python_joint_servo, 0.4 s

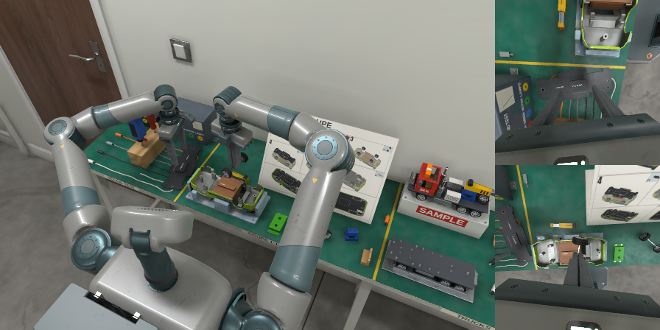R joints 123 5 -100 87 -58 85 -90, 541 84 973, 3 0 -100, -20 -98 -1, 1. L joints 107 56 -94 104 102 -98 -30, 576 347 883, 0 0 -100, -98 -19 0, 74. Torso joints 498. Base. Camera -214 -372 1880, 61 33 -72, 44 -90 -4
right.servo_j([2.149, 0.085, -1.751, 1.525, -1.018, 1.478, -1.577])
right.gripper.move(0.001)
left.servo_j([1.873, 0.969, -1.637, 1.812, 1.777, -1.704, -0.528])
left.gripper.move(0.074)
torso.move(0.498)
base.move(0.000, 0.000, 0.000)

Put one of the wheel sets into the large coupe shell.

right.servo_j([2.065, -0.145, -1.742, 1.351, -1.044, 1.459, -1.708])
right.gripper.move(0.000)
left.servo_j([1.874, 0.968, -1.637, 1.812, 1.778, -1.705, -0.527])
